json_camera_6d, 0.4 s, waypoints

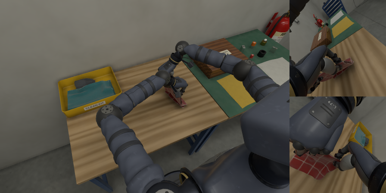R 129 -86 983, 9 56 83, -87 44 -20, 0, tips 16 33 125, 24 48 125, 7 48 125, -10 43 56, -22 42 51. L 197 -14 928, 9 55 83, -87 45 -20, 0, tips 14 -32 125, 24 -46 124, 7 -47 125, -10 -43 56, -22 -42 51. Base. Camera 875, -1 -59 -81
{"right": {"position": [0.129, -0.086, 0.983], "rotation": [0.480, 0.702, -0.526, -0.873, 0.445, -0.202], "gripper": 0.000, "thumb": [0.016, 0.033, 0.125], "index": [0.024, 0.048, 0.125], "middle": [0.007, 0.048, 0.125], "ring": [-0.010, 0.043, 0.056], "little": [-0.022, 0.042, 0.051]}, "left": {"position": [0.197, -0.014, 0.928], "rotation": [0.480, 0.706, -0.520, -0.872, 0.446, -0.200], "gripper": 0.000, "thumb": [0.014, -0.032, 0.125], "index": [0.024, -0.046, 0.124], "middle": [0.007, -0.047, 0.125], "ring": [-0.010, -0.043, 0.056], "little": [-0.022, -0.042, 0.051]}, "base": [0.000, 0.000, 0.000]}

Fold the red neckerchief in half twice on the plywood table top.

{"right": {"position": [0.078, -0.042, 0.996], "rotation": [0.479, 0.704, -0.525, -0.856, 0.507, -0.102], "gripper": 0.000, "thumb": [0.016, 0.051, 0.119], "index": [0.022, 0.042, 0.123], "middle": [0.006, 0.041, 0.122], "ring": [-0.010, 0.043, 0.056], "little": [-0.021, 0.042, 0.051]}, "left": {"position": [0.146, 0.031, 0.941], "rotation": [0.480, 0.704, -0.523, -0.856, 0.507, -0.103], "gripper": 0.000, "thumb": [0.017, -0.049, 0.119], "index": [0.022, -0.041, 0.123], "middle": [0.005, -0.040, 0.122], "ring": [-0.010, -0.043, 0.056], "little": [-0.021, -0.041, 0.052]}, "base": [0.000, 0.000, 0.000]}
